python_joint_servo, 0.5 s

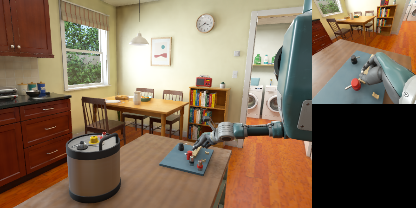R joints -30 42 10 106 -5 -43 121, 426 -461 887, 65 16 -75, 23 -97 0, 0, tips 15 36 124, 16 56 125, 6 44 70, -10 41 61, -21 40 55. Torso joints 828. Base. Camera 147 521 1310, 46 -87 -19, -88 -47 2
arm.servo_j([-0.522, 0.741, 0.170, 1.852, -0.095, -0.753, 2.103])
arm.gripper.move(0.000)
arm.move_thumb(0.015, 0.036, 0.124)
arm.move_index(0.016, 0.056, 0.125)
arm.move_middle(0.006, 0.044, 0.070)
arm.move_ring(-0.010, 0.041, 0.061)
arm.move_little(-0.021, 0.040, 0.055)
torso.move(0.828)
base.move(0.000, 0.000, 0.000)

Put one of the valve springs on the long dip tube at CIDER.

arm.servo_j([-0.443, 0.902, 0.120, 2.107, 0.072, -0.976, 2.037])
arm.move_thumb(0.016, 0.046, 0.121)
arm.move_index(0.017, 0.049, 0.122)
arm.move_middle(0.006, 0.044, 0.065)
arm.move_ring(-0.010, 0.041, 0.058)
arm.move_little(-0.021, 0.040, 0.053)
